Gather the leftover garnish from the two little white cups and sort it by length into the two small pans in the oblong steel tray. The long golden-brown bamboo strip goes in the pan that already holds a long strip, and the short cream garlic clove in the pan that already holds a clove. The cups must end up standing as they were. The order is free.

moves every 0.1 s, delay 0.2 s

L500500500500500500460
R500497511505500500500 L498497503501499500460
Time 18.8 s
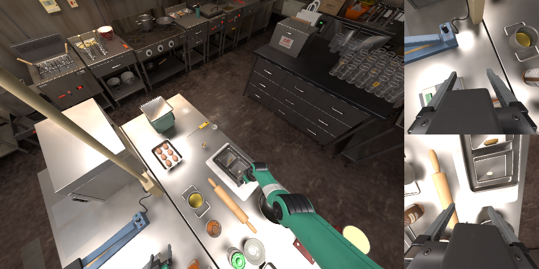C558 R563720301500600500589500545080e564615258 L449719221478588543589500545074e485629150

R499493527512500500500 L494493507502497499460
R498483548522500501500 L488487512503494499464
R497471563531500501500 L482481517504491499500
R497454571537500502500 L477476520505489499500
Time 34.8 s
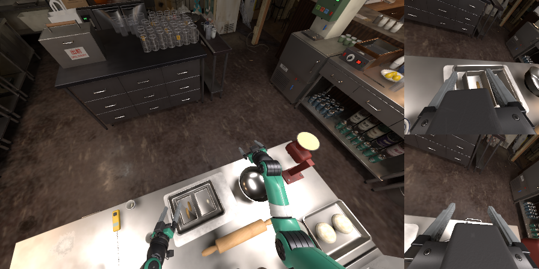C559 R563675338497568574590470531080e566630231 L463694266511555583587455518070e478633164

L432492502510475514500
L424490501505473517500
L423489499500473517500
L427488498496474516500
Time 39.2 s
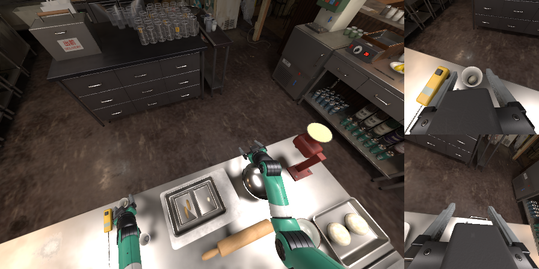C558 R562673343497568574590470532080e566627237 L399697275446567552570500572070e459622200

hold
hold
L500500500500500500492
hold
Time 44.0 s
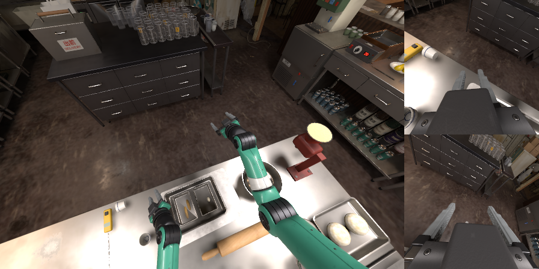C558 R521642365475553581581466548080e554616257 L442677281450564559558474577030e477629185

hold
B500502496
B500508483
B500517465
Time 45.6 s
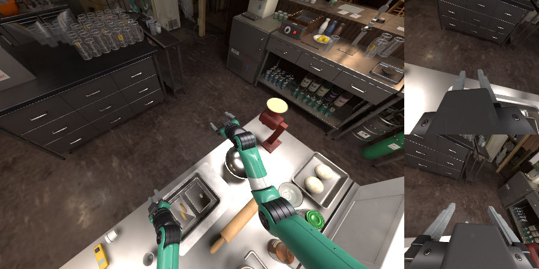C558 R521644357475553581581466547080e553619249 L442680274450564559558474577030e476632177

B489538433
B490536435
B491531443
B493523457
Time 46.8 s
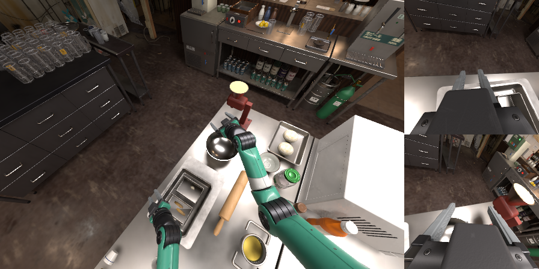C559 R522644362475553581581466548080e556618254 L444680278450564559558474577030e479632181

L466491489504492513500
L446482481507489523500
L437473477510488530500
L441466478512492535500
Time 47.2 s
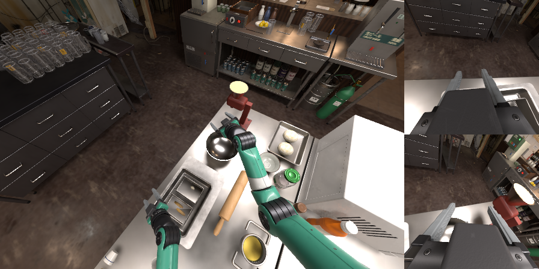C559 R522644362475553581581466548080e555619254 L440679277446560558557475579048e478632181

L452464481512497536500
L469466487510504534500
L484471493508510532500
L495477497505514529500
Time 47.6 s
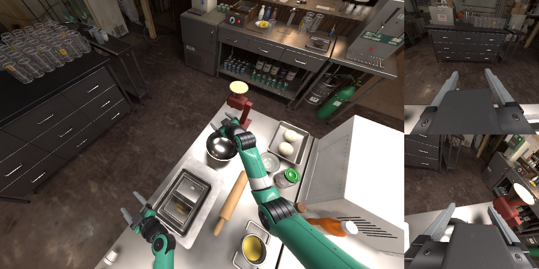C559 R522644362475553581581466548080e556619254 L420669269423528557556486582066e478632177

L502483500503516526500
L506488502501517523500
L507491503500517521500
L505493504499517519500
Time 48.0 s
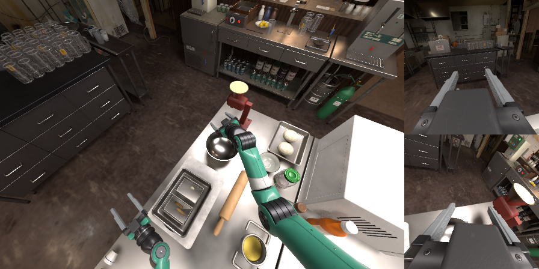C559 R522644362475553581581466548080e556618254 L417662268426504567567499575066e477633174

L502494505498517518500
L498494505498516516500
L495494505497516515500
L490493504497516514500
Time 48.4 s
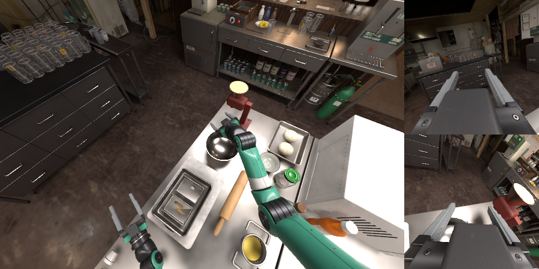C559 R522644362475553581581466548080e555618254 L418659269441488580578516560066e476633173

L487493503497517513500
L486494502495519512500
L488498502492521511500
L493504500488523510500
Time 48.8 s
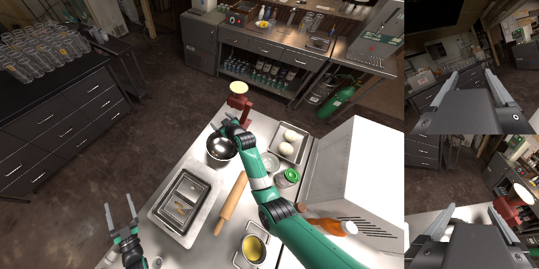C559 R522644362475553581581466548080e555618254 L415656270457482589583530546066e472632175

L497511498484526510500
L501521492478528509500
L503530485473529508500
L502539474466528507500
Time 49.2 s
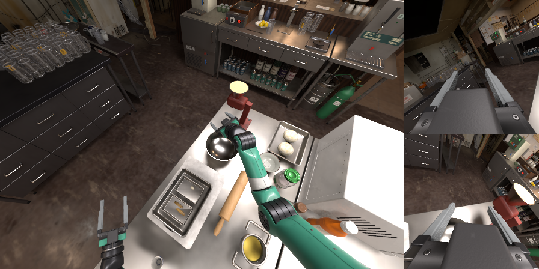C559 R522644362475553581581466548080e556618254 L413656270478487597587542525066e465631178

L499546463461527506500
L494549450457524504500
L488549438454521502500
L481545425452515500500
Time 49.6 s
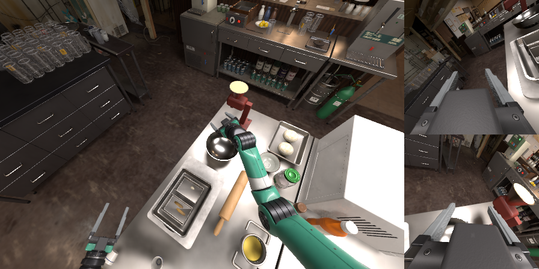C559 R522644362475553581581466548080e556618254 L414668263511522597584550479066e456629178

L475540415451509499500
L470532407451503498500
L469524405452498497500
L472514414459495497500
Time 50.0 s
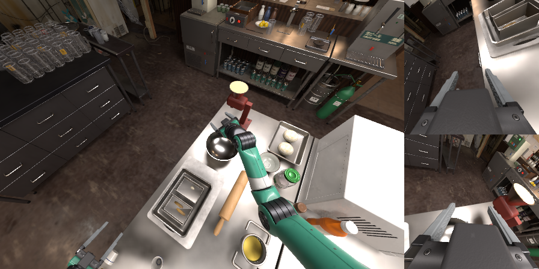C559 R522644362475553581581466548080e556618254 L408681241525564573578531446066e448626177

L478507430467494497500
L486502455478496498500
hold
hold
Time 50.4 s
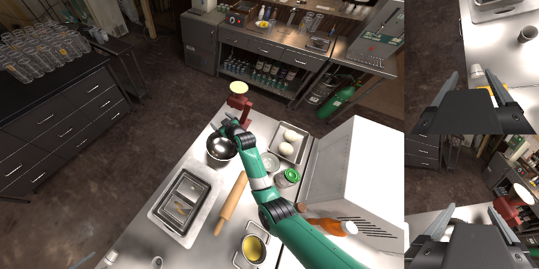C559 R522644362475553581581466548080e556618254 L400686217525586544581507442066e442623175

L500500498
hold
hold
L503509503500498500500
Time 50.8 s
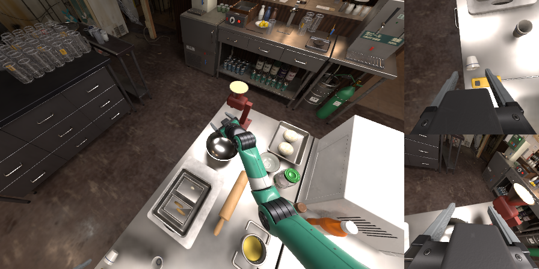C559 R522644362475553581581466548080e555619254 L399686211525590535582500443066e440622175

L506519505500495500500
L509530508500493500500
L511535509500492500500
L510535510500493501500
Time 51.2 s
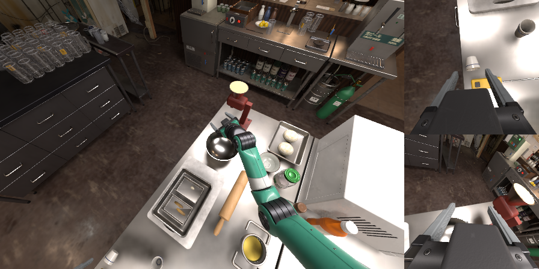C559 R522644362475553581581466548080e556619254 L399688212525590536583500444066e441622175

L508532510
L507526508
L504519507
L503511504
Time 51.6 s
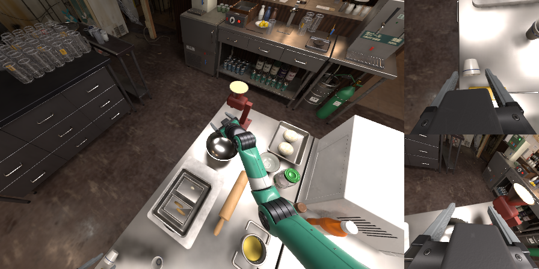C559 R523644362475553581581466548080e555618254 L403700215522590537587500450066e443623176

hold
hold
L500501500
hold
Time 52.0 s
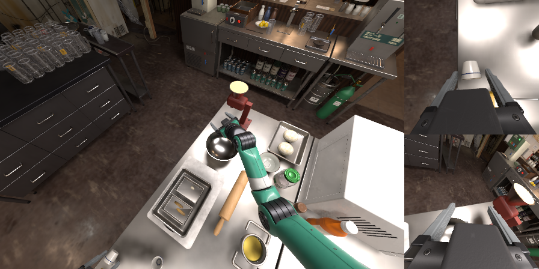C559 R522644362475553581581466548080e555619254 L403703216521590537587500451066e442623177

hold
L500500500500500500492
hold
hold
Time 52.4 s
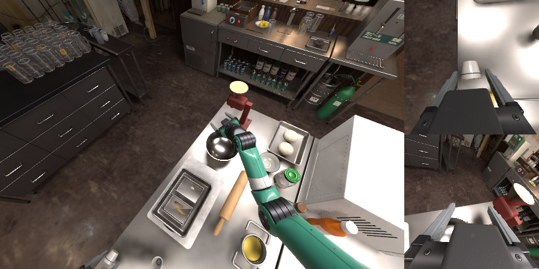C559 R522644362475553581581466548080e556618254 L403704216521590537587500451066e442623177

L500500500500500500492
hold
L500500500500500500492
hold
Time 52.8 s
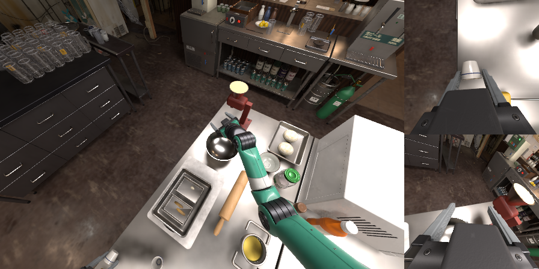C559 R522644362475553581581466548080e556618254 L404704216521590537587500451050e442623177

L500500500500500500492
hold
L500500500500500500492
hold
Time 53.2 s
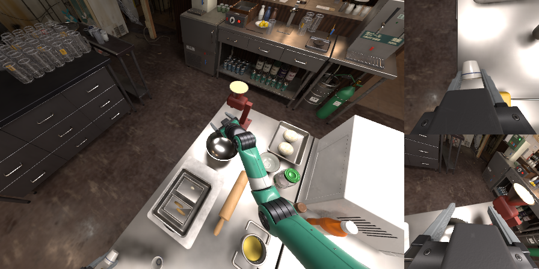C559 R522644362475553581581466548080e556618254 L404704216521590537587500451043e442623177

hold
L499494500502508506500
L499489500503516512500
L500484499504524517500
